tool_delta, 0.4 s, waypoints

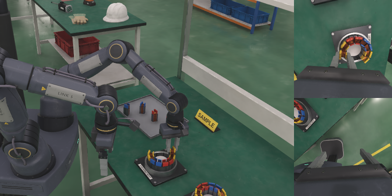R -98 714 809, 0 100 0, -5 0 -100, 110. L 143 884 1081, 0 100 1, -96 0 -27, 23. Base. Camera 980, 2 51 86, 100 -4 0

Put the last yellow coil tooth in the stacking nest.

R500500500500500500500 L500500519500500500477 B500500500
